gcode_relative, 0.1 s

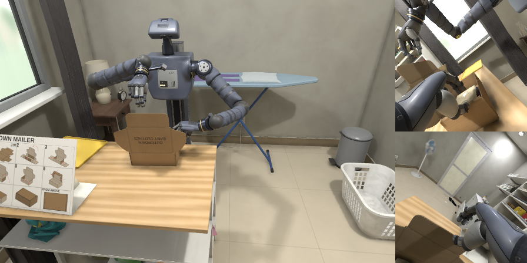R 591 -5 339, 34 2 -94, 94 5 34, 33, tips 15 23 124, 24 71 126, 6 71 125, -10 40 66, -21 39 59. L 479 122 109, 3 -59 -81, -4 81 -59, 28, tips 15 -25 124, 24 -69 126, 6 -68 125, -10 -40 66, -21 -39 60. Base. Camera 1597 385 745, -87 -13 -47, -12 99 -3

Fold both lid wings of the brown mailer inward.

T1 G91 G1 X0.1 Y0.1 Z-4.1 A0.0 B0.0 C0.0 S32.6
T2 G91 G1 X-0.9 Y-0.4 Z-4.6 A0.0 B0.0 C0.0 S28.7
